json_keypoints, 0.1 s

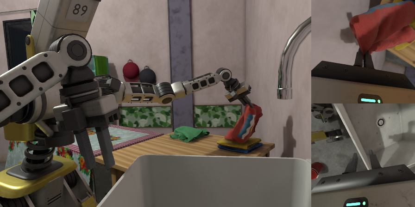R 361 -227 236, 14 10 -98, 99 1 15, 34. L 578 679 219, 52 40 -75, -85 30 -43, 5. Base. Camera 654 -608 400, -40 91 -12, 91 40 -5
{"right": {"points": [343.6, -239.2, 354.6, 334.4, -227.4, 232.5, 387.5, -226.7, 240.4]}, "left": {"points": [514.9, 631.1, 309.7, 567.1, 682.3, 213.8, 588.2, 675.0, 224.5]}, "base": [0.0, 0.0, 0.000]}

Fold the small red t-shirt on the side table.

{"left": {"points": [514.3, 631.4, 317.1, 568.0, 682.2, 221.9, 586.4, 675.7, 231.3]}}
